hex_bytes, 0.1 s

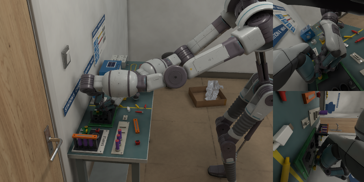R -209 958 1383, -85 53 3, -10 -10 -99, 3, tips 23 42 153, 24 76 154, 9 56 79. L -223 959 1384, 0 100 -1, -10 -1 -99, 0, tips 24 -49 132, 28 -64 134, 9 -56 79. Base. Camera 1807, 0 52 85, 100 1 0

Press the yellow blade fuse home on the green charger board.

800800800800800800FFF8008008008008008008008008007FC7F97BD800800800FFE800800800800800800800800800800800800
